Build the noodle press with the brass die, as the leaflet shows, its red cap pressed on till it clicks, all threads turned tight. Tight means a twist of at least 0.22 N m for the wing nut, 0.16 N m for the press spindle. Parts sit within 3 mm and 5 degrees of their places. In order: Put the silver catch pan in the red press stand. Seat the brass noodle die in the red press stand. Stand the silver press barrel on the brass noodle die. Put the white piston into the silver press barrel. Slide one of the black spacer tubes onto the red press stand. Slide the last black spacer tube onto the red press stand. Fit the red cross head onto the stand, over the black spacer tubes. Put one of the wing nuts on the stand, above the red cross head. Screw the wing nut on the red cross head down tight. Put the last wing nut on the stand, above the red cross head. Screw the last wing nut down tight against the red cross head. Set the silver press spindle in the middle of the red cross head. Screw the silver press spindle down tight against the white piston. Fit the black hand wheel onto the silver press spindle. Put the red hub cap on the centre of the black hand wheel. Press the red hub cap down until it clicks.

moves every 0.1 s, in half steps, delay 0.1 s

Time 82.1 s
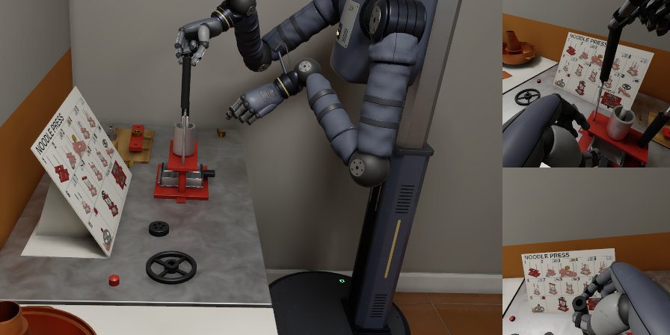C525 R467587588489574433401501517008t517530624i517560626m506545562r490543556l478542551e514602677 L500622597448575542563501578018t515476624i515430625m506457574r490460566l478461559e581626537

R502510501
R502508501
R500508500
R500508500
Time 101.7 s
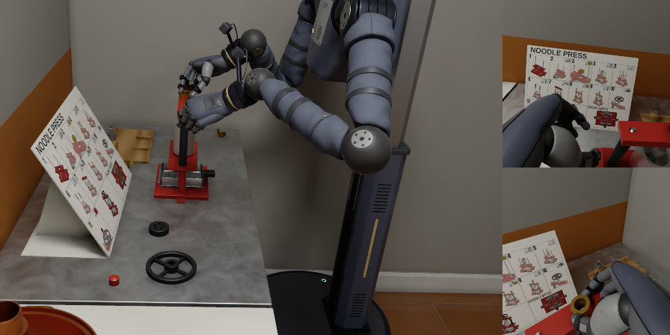C525 R467613605461577449423502563014t518527624i518567625m506546563r490543556l478542550e536626669 L474619567472574560591500542018t515476624i515430625m506457574r490460566l478461559e565596489

R499470502
hold
hold
hold
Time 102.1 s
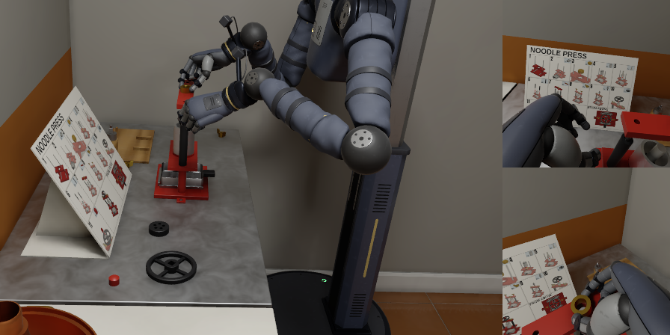C525 R467609605461577449423502563014t517527624i517567625m506546563r490543556l478542550e534625667 L474619567472574560591500542018t515476624i515430625m506457574r490460566l478461559e564596489

R501498503498498504500
R502500505495494506500
R502504505495494506500
R501506503
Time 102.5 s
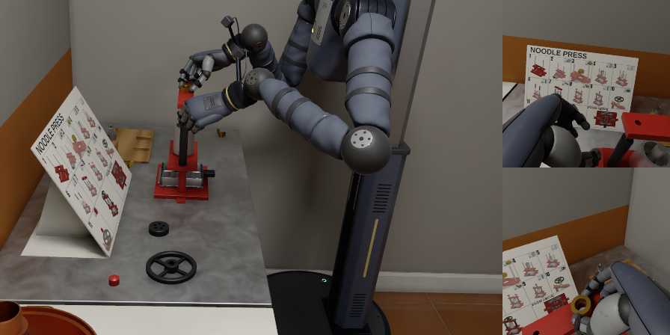C525 R467609605460574447421502561014t517527624i517567625m506546563r490543556l478542550e535625669 L474619567472574560591500542018t515476624i515430625m506457574r490460566l478461559e564596489

R502508501
R501510498
R500510500
R502510501
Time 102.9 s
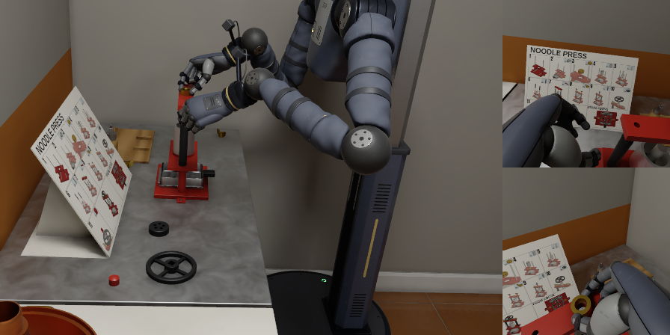C525 R467611605460574446421501561014t517527624i517567625m506546563r490543556l478542550e537626672 L474619567472574560591500542018t515476624i515430625m506457574r490460566l478461559e565596489

R501510503
R502510501
R500510500e501500512
R500510500
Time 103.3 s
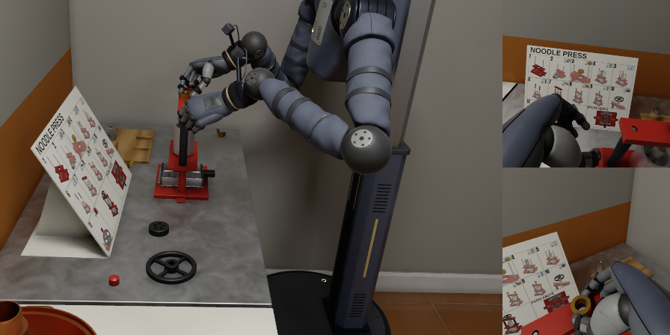C525 R467614605460574446421501561014t517527624i517567625m506546563r490543556l478542550e539626673 L474619567472575560591500542018t515476624i515430625m506457574r490460566l478461559e565596489

R501510503
R502510501
R502508501
R502512501
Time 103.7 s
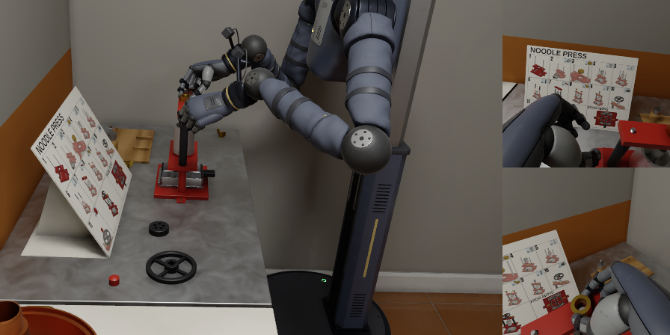C525 R467616606459574446421501561014t517527624i517567625m506546563r490543556l478542550e539626674 L474619567472574560591500542018t515476624i515430625m506457574r490460566l478461559e565596489

R500498500500500500500
hold
hold
hold
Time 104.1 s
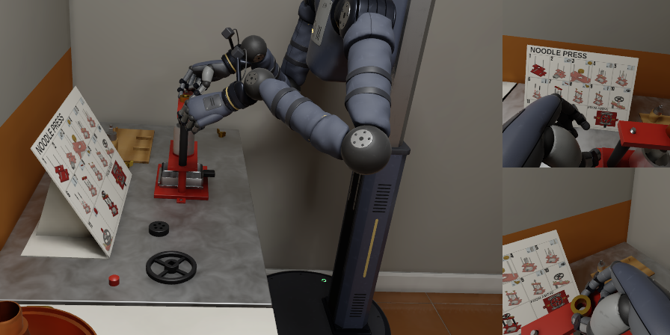C525 R467616606459574446421501561014t517527624i517567625m506546563r490543556l478542550e540626674 L474619567472574560591500542018t515476624i515430625m506457574r490460566l478461559e565596489

hold
hold
R500484500
R502468501
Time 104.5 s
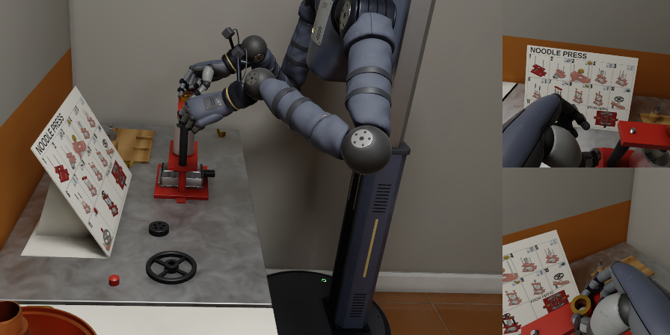C525 R467616606459574446421501561014t517527624i517567625m506546563r490543556l478542550e540626674 L474619567472574560591500542018t515476624i515430625m506457574r490460566l478461559e565596489

R502462501
R502468501
R501478503
hold
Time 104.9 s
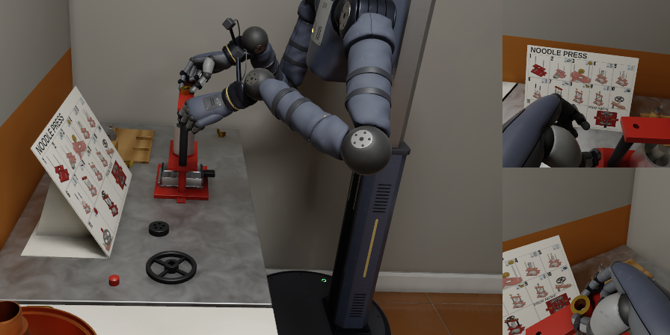C525 R467609605459574446421501561015t517527624i517567625m506546563r490543556l478542550e537626671 L474619567472574560591500542018t515476624i515430625m506457574r490460566l478461559e565596489

hold
hold
hold
R500500500506498496500
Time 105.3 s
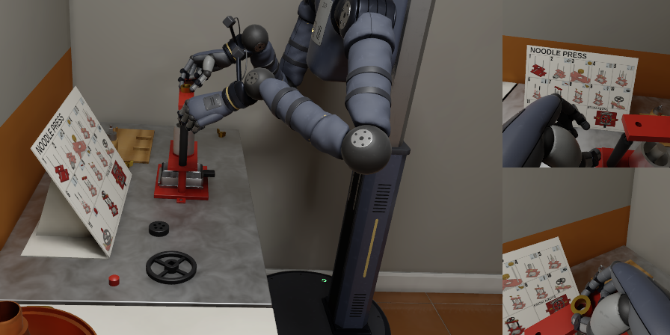C525 R467608605459573446421501561014t517527624i517567625m506546563r490543556l478542550e536626670 L474619567472574560591500542018t515476624i515430625m506457574r490460566l478461559e565596489

R500502500510498494500
R500504500507500495500
R500508500
R500510500
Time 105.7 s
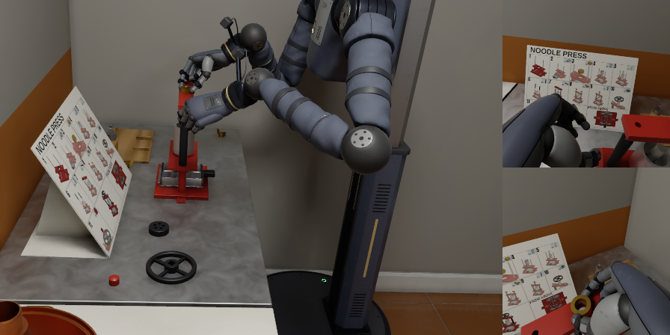C525 R467610606462577449420501561014t517527624i517567625m506546563r490543556l478542550e535625669 L474619567472575560591500542018t515476624i515430625m506457574r490460566l478461559e565596489

R502510501e503500512
R502510501t502525492i502476491
R502510501
R502510501
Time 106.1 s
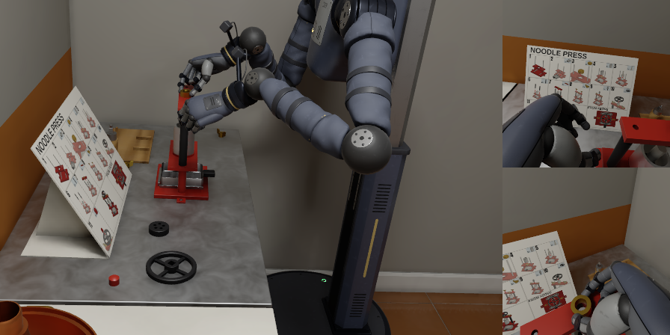C525 R467613605462577449420501561014t516527624i516567625m506546563r490543556l478542550e536625671 L474619567472575560591500542018t515476624i515430625m506457574r490460566l478461559e565596489

R502510501
R502510501
R501510503
R499510502
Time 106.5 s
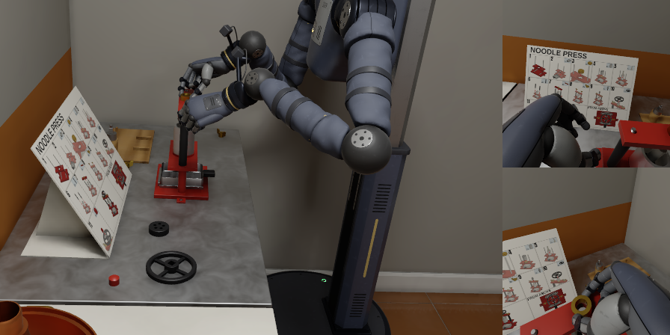C525 R467615606462577449420501560015t516527624i516567625m506546563r490543556l478542550e537626672 L474619567472574560591500542018t515476624i515430625m506457574r490460566l478461559e565596489

R500510500
R502512501
R500498500500500500500
hold
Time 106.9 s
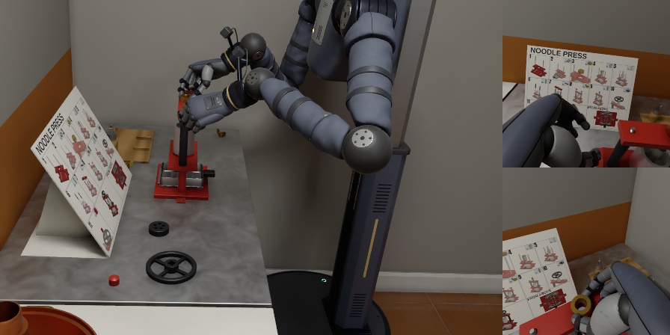C525 R467615606461577449420500560014t517527624i517567625m506546563r490543556l478542550e538626673 L474619567472574560591500542018t515476624i515430625m506457574r490460566l478461559e565596489

hold
hold
hold
hold
